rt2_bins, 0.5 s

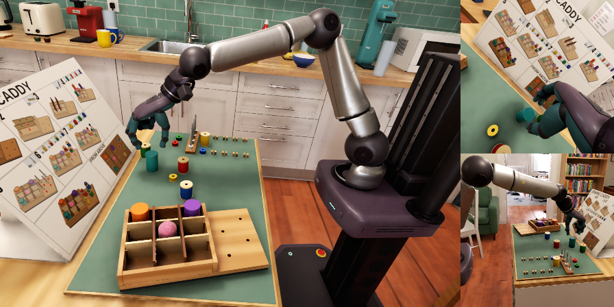R 664 -11 943, 0 0 -100, 100 8 0, 44, tips 15 17 125, 24 76 125, 6 76 125, -10 40 66, -21 40 59. Base. Camera 551 626 1310, -13 -84 -52, -99 10 10

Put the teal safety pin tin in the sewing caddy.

0 128 127 107 128 128 128 138 128 128 128 128 128 128 128 128 128 128 128 128 128 128 128 128 128 128
